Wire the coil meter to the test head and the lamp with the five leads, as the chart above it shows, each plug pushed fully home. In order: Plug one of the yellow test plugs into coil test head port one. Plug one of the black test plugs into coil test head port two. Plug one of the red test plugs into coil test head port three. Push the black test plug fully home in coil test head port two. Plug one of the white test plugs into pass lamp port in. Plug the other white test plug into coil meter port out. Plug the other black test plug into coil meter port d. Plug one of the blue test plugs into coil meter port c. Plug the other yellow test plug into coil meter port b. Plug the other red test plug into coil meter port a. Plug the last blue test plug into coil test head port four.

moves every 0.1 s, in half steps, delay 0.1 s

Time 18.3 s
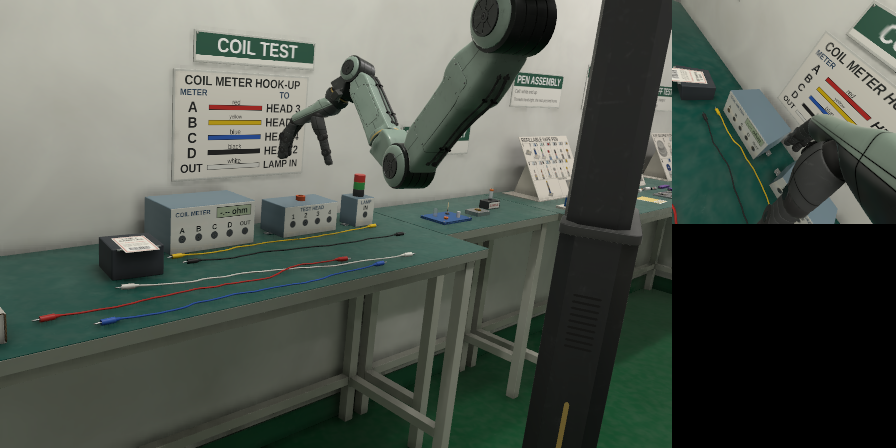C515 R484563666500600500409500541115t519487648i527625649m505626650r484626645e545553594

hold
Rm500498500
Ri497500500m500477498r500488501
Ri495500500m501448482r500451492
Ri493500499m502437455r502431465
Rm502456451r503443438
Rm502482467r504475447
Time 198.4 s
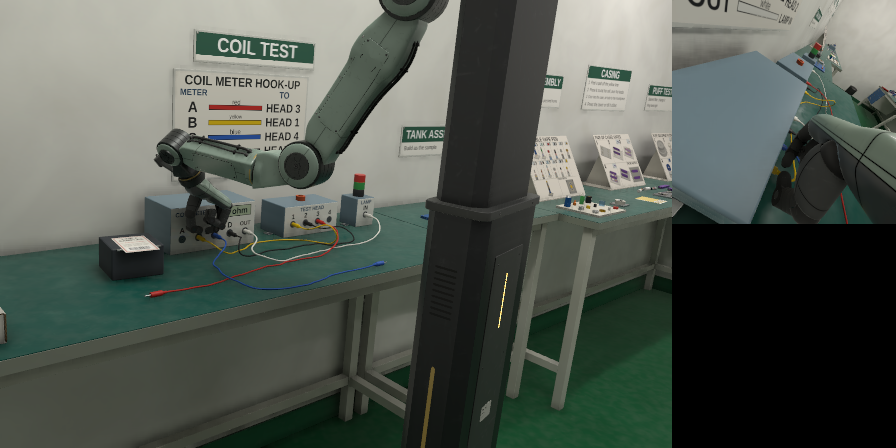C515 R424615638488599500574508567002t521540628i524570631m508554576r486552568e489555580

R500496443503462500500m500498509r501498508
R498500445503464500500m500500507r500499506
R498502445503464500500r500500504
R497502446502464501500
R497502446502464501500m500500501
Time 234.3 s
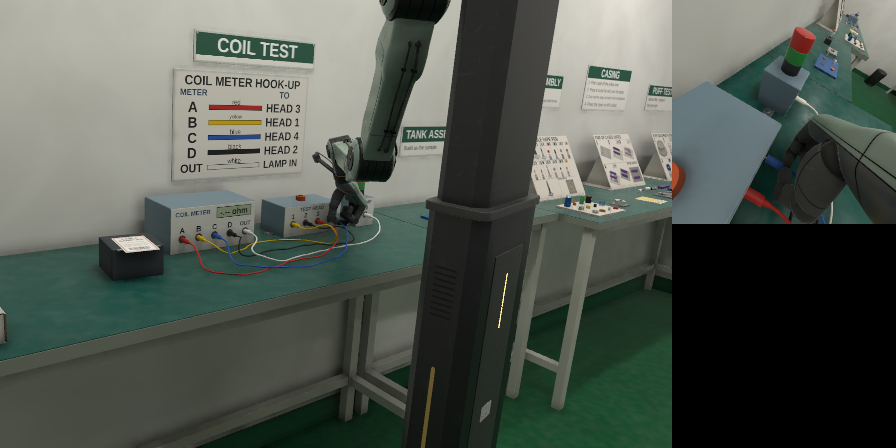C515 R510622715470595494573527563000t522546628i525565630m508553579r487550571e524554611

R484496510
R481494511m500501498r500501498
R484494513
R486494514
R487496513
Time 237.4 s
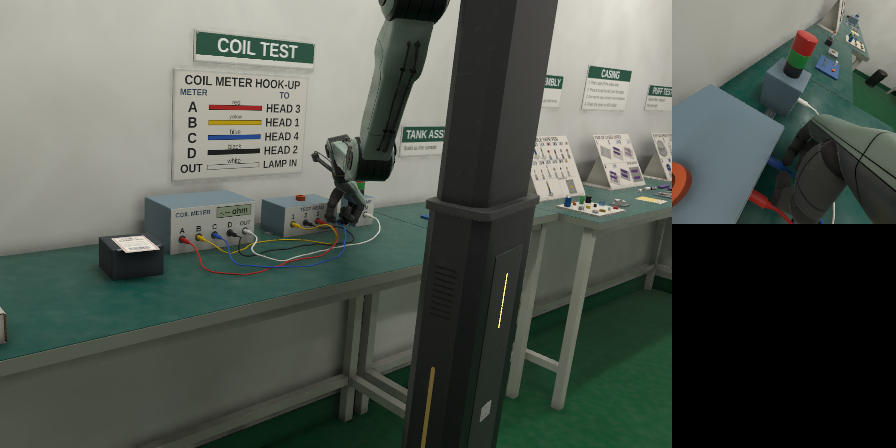C515 R510621715470595495572526564004t522539629i524574630m508552588r487549577e524554612

R532446470505500494500t500498500i500501500
R543442453508500491500t500495500i499504500
R551442441511500486500t500491502i499508500
R554446433514500483500t500490501i498510500
R550454435513500484500t500490501i499511500
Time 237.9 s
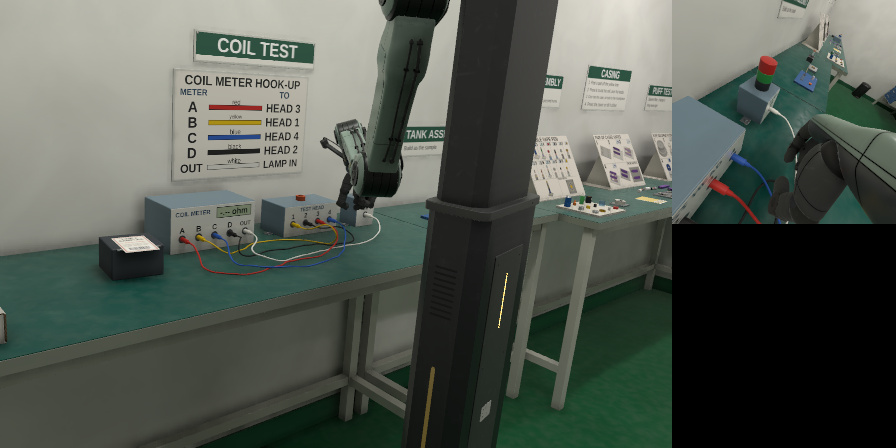C515 R521606704479598503574514565016t522532630i523581630m508552589r487549580e527560598

R542462444511500486500t500492501i499508502
R533472460507500488500
R524482470505500491500
R513490484
hold
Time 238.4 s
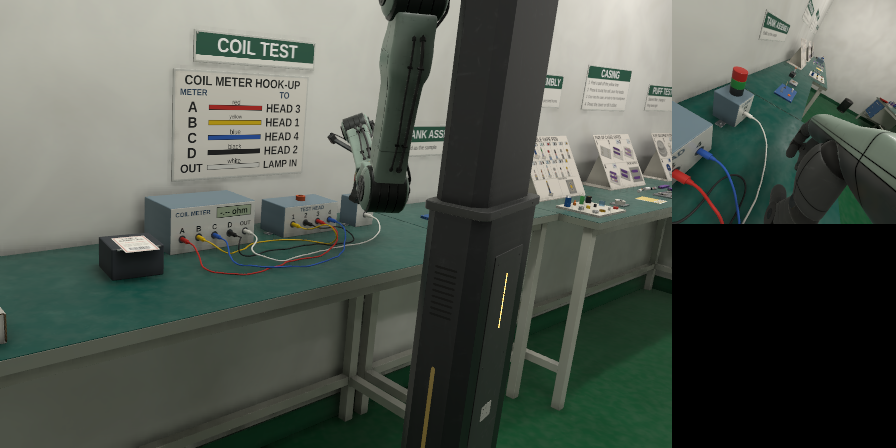C515 R531597693489599512575500566030t522522631i522591632m508552589r487549580e530565582

hold
hold
hold
hold
hold
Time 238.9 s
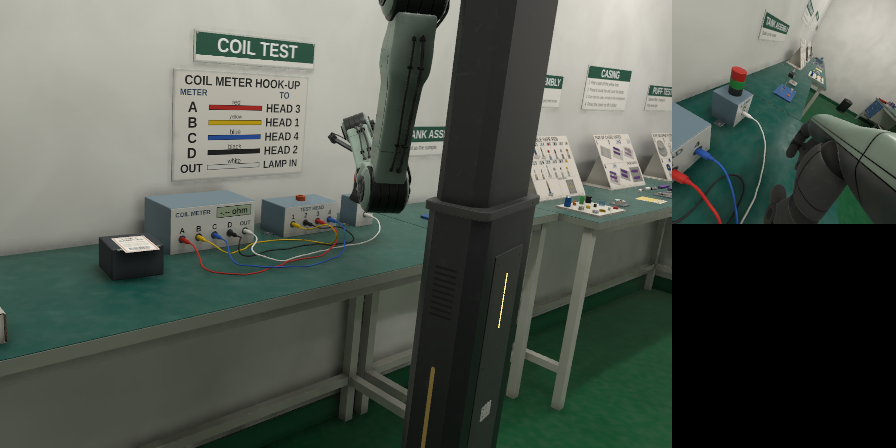C515 R531597693489599511575500566030t522522631i522591632m508552589r487549580e531565581

hold
hold
hold
hold
hold
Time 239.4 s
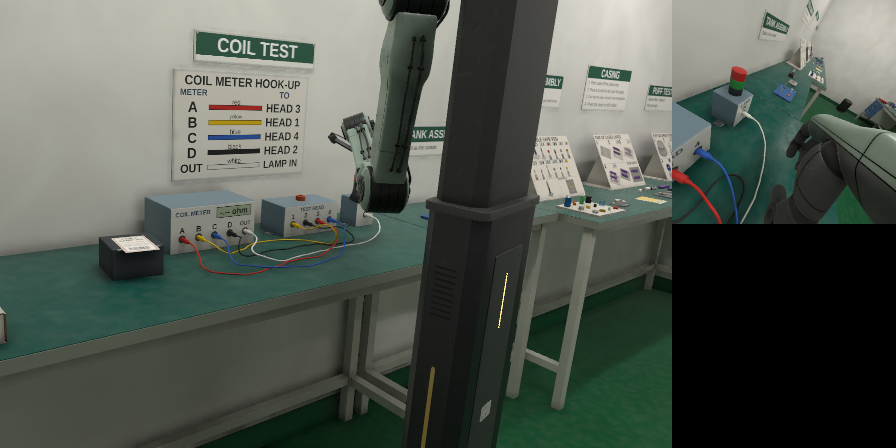C515 R531597693489599511575500566030t522522631i522591632m508552589r487549580e531565581

done
